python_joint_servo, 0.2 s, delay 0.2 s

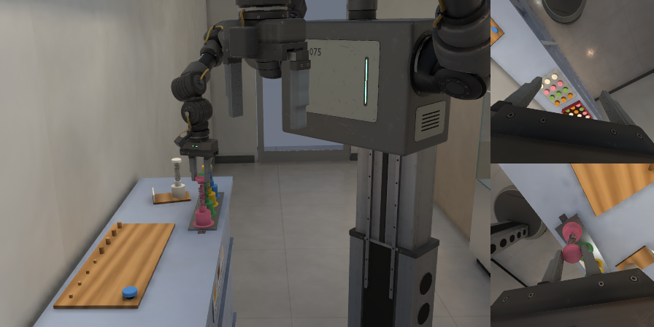R joints 74 113 -110 135 -60 -19 -101, 133 -532 162, 0 0 -100, 45 -89 0, 34. L joints 137 15 -133 78 -75 49 142, 576 236 524, 0 0 -100, 0 100 0, 110. Torso joints 907. Base. Camera 1051 740 657, -63 -73 -28, -75 66 -3
right.servo_j([1.294, 1.976, -1.928, 2.360, -1.039, -0.336, -1.764])
right.gripper.move(0.034)
left.servo_j([2.390, 0.260, -2.320, 1.358, -1.305, 0.863, 2.479])
left.gripper.move(0.110)
torso.move(0.907)
base.move(0.000, 0.000, 0.000)

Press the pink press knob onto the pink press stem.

right.servo_j([1.294, 1.971, -1.946, 2.353, -1.021, -0.345, -1.772])
right.gripper.move(0.025)
left.servo_j([2.391, 0.261, -2.319, 1.360, -1.305, 0.862, 2.480])
